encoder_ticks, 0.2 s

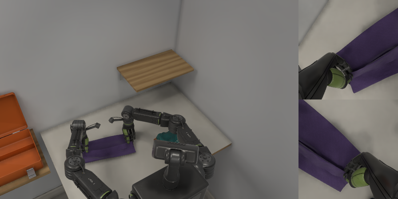R joints 80 17 -84 60 83 -90 56, 533 -87 37, -64 14 -76, 73 -18 -65, 0, tips 17 43 122, 22 58 125, 4 57 125, -13 52 121, -28 54 109. L joints 87 17 -99 46 94 -76 15, 600 162 41, -51 13 -85, -83 21 52, 0, tips 17 -43 122, 21 -58 125, 4 -56 125, -13 -53 122, -27 -55 109. Torso joints 366. Base. Camera -386 420 1429, 59 -41 -70, -54 -84 5
2956,2242,1089,2728,2991,1024,2683,0,17,43,122,22,58,125,4,57,125,-13,52,121,-28,54,109,3043,2244,917,2571,3116,1188,2215,0,17,-43,122,21,-58,125,4,-56,125,-13,-53,122,-27,-55,109,366,0,0,2048

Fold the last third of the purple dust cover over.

2960,2237,1088,2713,2977,1039,2673,0,17,56,117,21,47,121,5,53,123,-13,52,121,-28,54,109,3042,2245,922,2574,3107,1213,2213,0,17,-55,117,20,-47,121,5,-53,123,-13,-53,122,-27,-55,109,366,0,0,2048
